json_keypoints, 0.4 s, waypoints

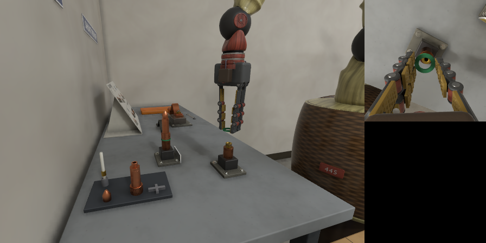R 441 -200 160, 0 0 -100, 25 -97 0, 33. Base. Camera 843 177 311, -51 -82 -26, -85 53 -1
{"arm": {"points": [441.4, -200.3, 280.1, 434.8, -174.5, 160.1, 448.0, -225.5, 160.0]}, "base": [0.0, 0.0, 0.000]}

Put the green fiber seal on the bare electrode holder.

{"arm": {"points": [432.3, -205.0, 255.1, 427.0, -184.1, 135.2, 437.7, -225.3, 135.1]}}
